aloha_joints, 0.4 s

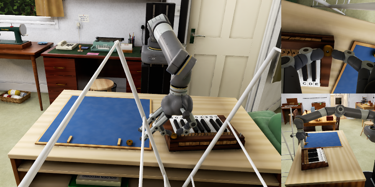R joints 6 72 31 36 -57 91 66, 825 45 70, 0 0 -100, 17 -99 0, 16, tips 0 -22 158, 30 122 159, 0 18 160, -30 121 160. Torso joints 787. Base. Camera 1553 -67 570, -91 -3 -42, -4 100 3
[0.102, 1.262, 0.533, 0.635, -0.989, 1.581, 1.149, 0.11, 0.000, -0.022, 0.158, 0.030, 0.122, 0.159, 0.000, 0.018, 0.160, -0.030, 0.121, 0.160, 0.787, 0.000, 0.000, 0.000]

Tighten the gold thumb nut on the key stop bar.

[0.093, 1.251, 0.494, 0.646, -0.947, 1.567, 1.913, 0.01, 0.000, -0.012, 0.153, 0.030, 0.109, 0.170, 0.000, 0.003, 0.152, -0.030, 0.109, 0.169, 0.787, 0.000, 0.000, 0.000]
